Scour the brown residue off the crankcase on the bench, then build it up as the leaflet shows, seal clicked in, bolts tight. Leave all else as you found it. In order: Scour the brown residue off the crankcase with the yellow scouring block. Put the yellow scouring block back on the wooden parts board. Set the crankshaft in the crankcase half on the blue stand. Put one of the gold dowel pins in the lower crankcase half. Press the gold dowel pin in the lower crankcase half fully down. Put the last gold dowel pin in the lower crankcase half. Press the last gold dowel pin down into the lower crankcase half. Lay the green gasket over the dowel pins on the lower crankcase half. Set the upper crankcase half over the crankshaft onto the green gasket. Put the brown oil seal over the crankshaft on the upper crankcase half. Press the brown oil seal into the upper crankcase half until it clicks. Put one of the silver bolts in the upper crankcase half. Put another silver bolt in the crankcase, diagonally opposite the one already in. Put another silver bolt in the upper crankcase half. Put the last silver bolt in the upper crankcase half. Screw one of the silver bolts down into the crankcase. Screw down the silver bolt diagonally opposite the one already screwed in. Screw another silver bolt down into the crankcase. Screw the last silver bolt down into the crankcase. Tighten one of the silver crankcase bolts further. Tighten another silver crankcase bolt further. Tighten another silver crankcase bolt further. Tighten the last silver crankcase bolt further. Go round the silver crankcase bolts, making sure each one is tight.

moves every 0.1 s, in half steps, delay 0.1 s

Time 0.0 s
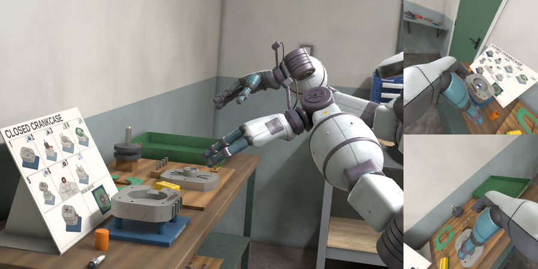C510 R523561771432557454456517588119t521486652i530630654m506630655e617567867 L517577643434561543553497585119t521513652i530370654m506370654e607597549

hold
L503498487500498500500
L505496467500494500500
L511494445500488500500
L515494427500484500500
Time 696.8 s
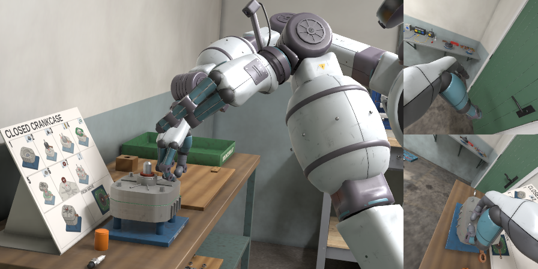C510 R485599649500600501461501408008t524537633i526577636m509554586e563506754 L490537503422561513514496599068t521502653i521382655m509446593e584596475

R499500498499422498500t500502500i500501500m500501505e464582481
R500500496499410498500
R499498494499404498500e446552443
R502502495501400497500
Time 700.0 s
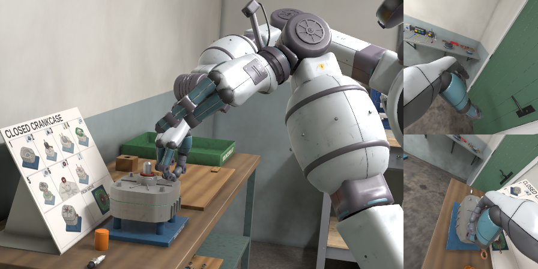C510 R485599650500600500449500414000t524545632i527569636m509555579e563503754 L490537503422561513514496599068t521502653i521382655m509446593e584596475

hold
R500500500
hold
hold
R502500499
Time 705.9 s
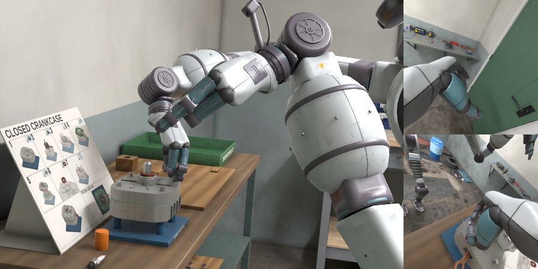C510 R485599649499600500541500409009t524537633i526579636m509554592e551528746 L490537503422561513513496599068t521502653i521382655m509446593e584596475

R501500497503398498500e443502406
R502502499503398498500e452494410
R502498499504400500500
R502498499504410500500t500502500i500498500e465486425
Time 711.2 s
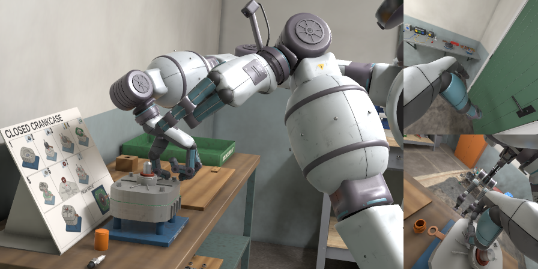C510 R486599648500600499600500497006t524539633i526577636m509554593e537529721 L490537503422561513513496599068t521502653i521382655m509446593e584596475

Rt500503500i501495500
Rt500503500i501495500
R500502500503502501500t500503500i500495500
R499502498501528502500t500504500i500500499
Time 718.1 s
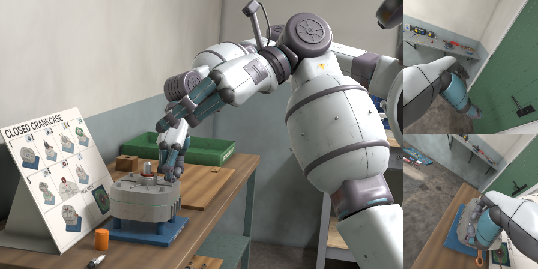C510 R485599649500600501477501403010t524536633i526578636m509554585e561514755 L490537503422561513514496599068t521502653i521382655m509446593e584596475

R500500496500410500500t500502500m500500506
R502500495501404497500m500501504e440546433
R503500496501400497500e438528422
R500498496502398499500
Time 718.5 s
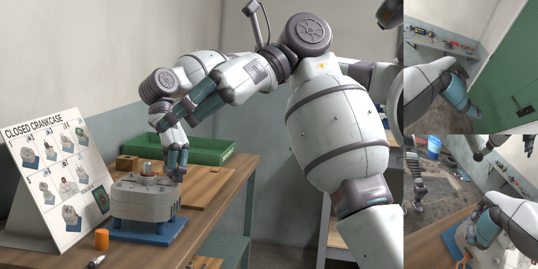C510 R485599649499600500539500408009t524538633i526579636m509554592e553528748 L490537503422561513513496599068t521502653i521382655m509446593e583596475

R503500496502398499500e440510408
R503500496503400498500
R502500499504400500500e452492410
R502500499504398500500
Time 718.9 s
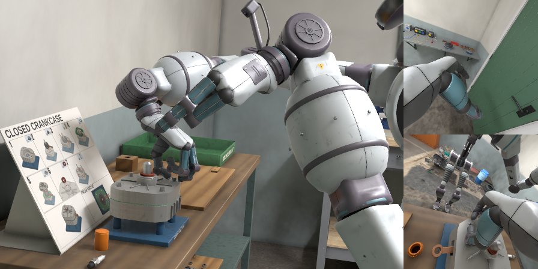C510 R486599648500600499589500455009t524538633i526579636m509555592e542531731 L490537503422561513513496599068t521502653i521382655m509446593e583596475

R503498501504420500500t500503500i500496500e472484438
R502500499504460500500t500504500i501494500
Rt500504500
Rt500503500i501494500
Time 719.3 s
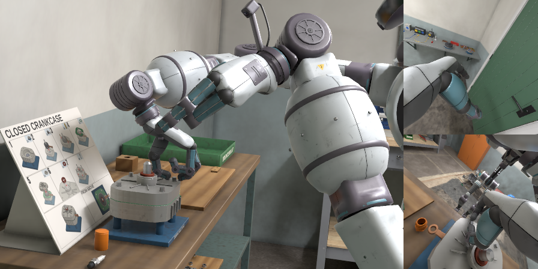C510 R486599648500600500600500498004t524541633i527575636m509555592e536529720 L490537503422561513514496599068t521502653i521382655m509446593e583596475

Rt500503500i501494500
R500500500502502499500t500503500i501494500
R500502500500526500500t500503500i500500499
R496502500500570500500t500504500e523508549
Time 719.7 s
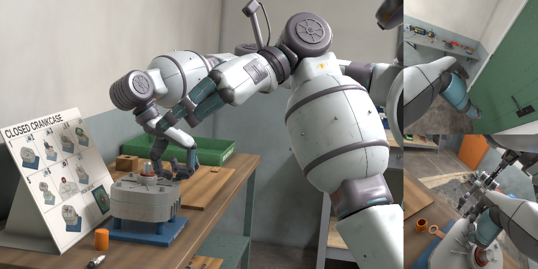C510 R487599648500600501600500497000t524544634i528570637m509555592e536529719 L490537503422561513514496599068t521502653i521382655m509446593e583596475

R495502503500606500500t500502499i500496498e536508576
R496500505500618500500t501506496i502489495m500500497e551500595
R497500504498620501500t502511493i503483492m500499496e560496604
R497500504497620502500t502513493i503483491e567486604
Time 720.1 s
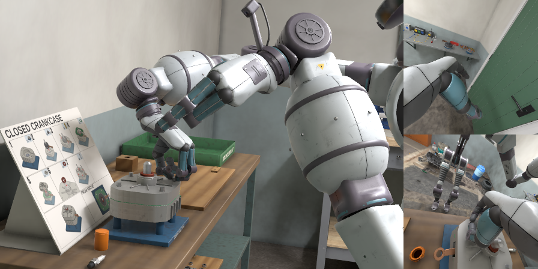C510 R486599648500600502574502433000t524545633i528570636m509555591e542529732 L490537503422561513514496599068t521502653i521382655m509446593e583596475

R497500504497616502500m500500496
R498500505497608502500m500500496e570464585
R500502504497600502500m500500496e561448564
R502502503497584502500m500500496
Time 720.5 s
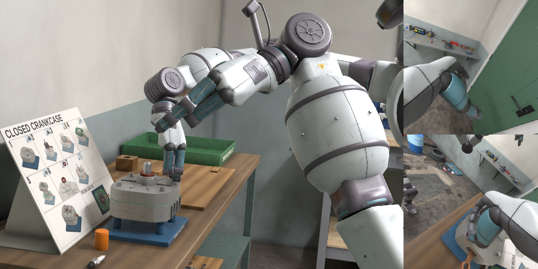C510 R485599649500600502505502400000t525545633i529569636m509554586e555524750 L490537503422561513514496599068t521502653i521382655m509446593e584596475

R502502503497570502500e537430525
R504502503498564501500m500500496
R503502501498554501500t501509496i500490495m500500499
R503502501498532501500t500502499i500498499m500500501
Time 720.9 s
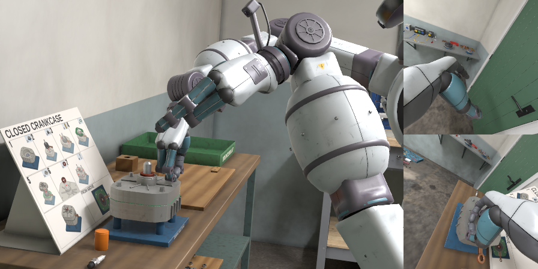C510 R485599650500600501457501410000t524545633i529569636m509554581e562510755 L490537503422561513514496599068t521502653i521382655m509446593e584596475

R502502499t500499500i500501500
R502502499500504500500m500500502
Rt500499500i500501500
Rt500498500i500502500
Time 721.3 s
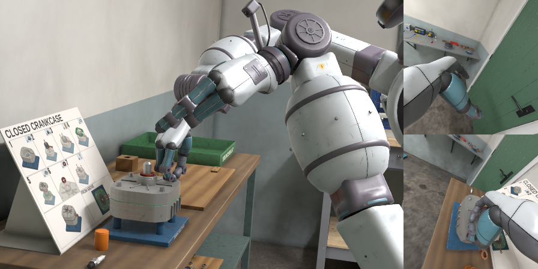C510 R485599649500600500449500414000t524544633i529570636m509554583e563504754 L490537503422561513514496599068t521502653i521382655m509446593e584596475

R500500500500492500500t501495500i500505500
R499500498500472500500t501491500i499509499m500500504e494546510
R499500498500450500500t501493500i498507499m500500506
R499502498500438500500t500498500i498504499m500500507e480578502
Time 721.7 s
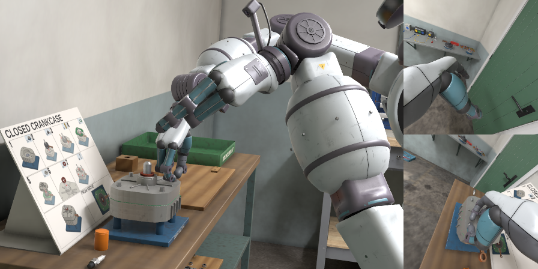C510 R485599649500600501459501409008t525537633i529577636m509554586e563507755 L490537503422561513514496599068t521502653i521382655m509446593e584596475

R499500498500428500500t499502500i498501500m500500505
R500500496500416500500e459568468
R500500496499406498500t500501500
R500500496501402497500m500500501e441542432
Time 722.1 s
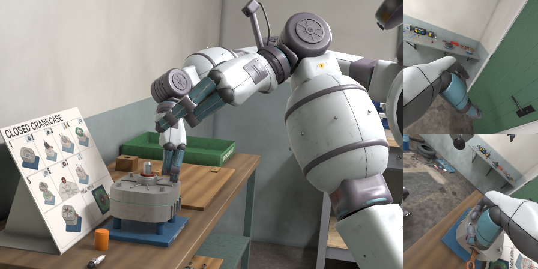C510 R485599649499600500511500401009t524537633i526579636m509554592e557523753 L490537503422561513513496599068t521502653i521382655m509446593e583596475

R501502497501400497500e435526417
R501498497502400499500
R503498496503400498500e441508407
R503500498504398500500e445498405
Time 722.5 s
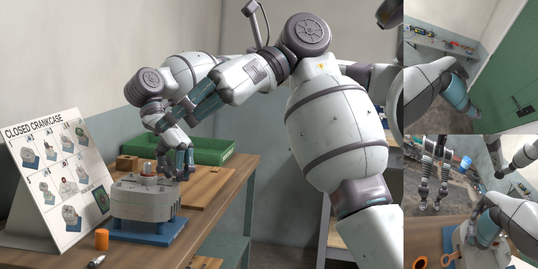C510 R486599649499600499572500431009t524537633i526579636m509554593e546530739 L490537503422561513513496599068t521502653i521382655m509446593e583596475

R503500498504398500500e456488412
R502500499504402500500i500499500
R502500499504432500500t500504500i501495500
R500500500504470500500
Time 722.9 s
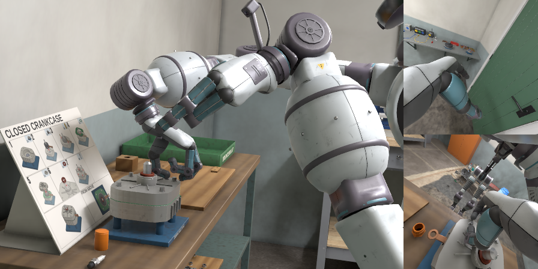C510 R486599648500600499600500492009t524537633i526579636m509554593e537530723 L490537503422561513513496599068t521502653i521382655m509446593e583596475

Rt500504500i501495500
Rt500503500i500495500
R500500500502502499500i500495500e502492499
R499502498500506500500t500503500i500495500
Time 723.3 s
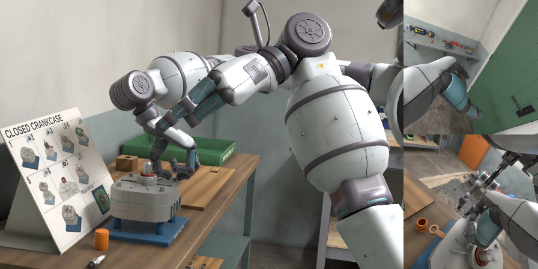C510 R486599648500600500600500498000t524542633i527572636m509554593e536530719 L490537503422561513514496599068t521502653i521382655m509446593e584596475

R497500499500540500500t500503500i500500499
R496502500500582500500t500504500e525508557
R495502503500610500500t500500499i500498499
R496500505498618501500t501505497i502491497m500500498e553498599
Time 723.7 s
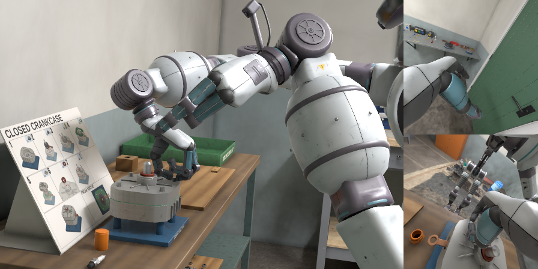C510 R486600648500600501593501462000t524545633i527572635m509554593e538530724 L490537503422561513514496599068t521502653i521382655m509446593e584596475

R497500504498620501500t502510495i503486494m500499496
R497500504498620501500t502513494i503485492e573480606
R498502505497614502500t502513494i502485491m500500496
R500502504497606502500i502485491m500500496e566456578
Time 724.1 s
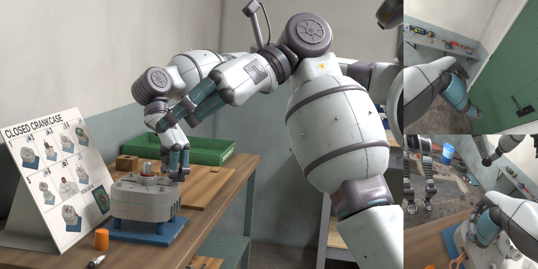C510 R485599648500600502535502406000t525545632i529570636m509553589e549528743 L490537503422561513514496599068t521502653i521382655m509446593e584596475

R500502504497596502500m500500496
R501500502497582502500m500500496e546432538
R501502502497572502500m500500496
R501502502498566501500e523406496
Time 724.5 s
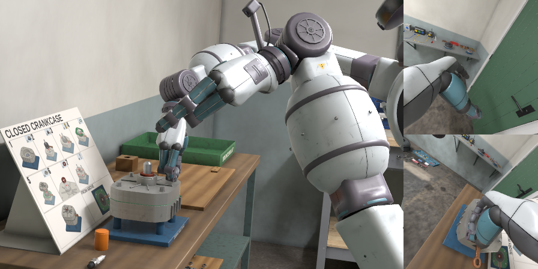C510 R485599649500600502479502402000t525545632i527569636m509553585e560517754 L490537503422561513514496599068t521502653i521382655m509446593e583596475

R503502501498544501500t501514493m500500497
R502502499498520501500
Rm500501498
hold
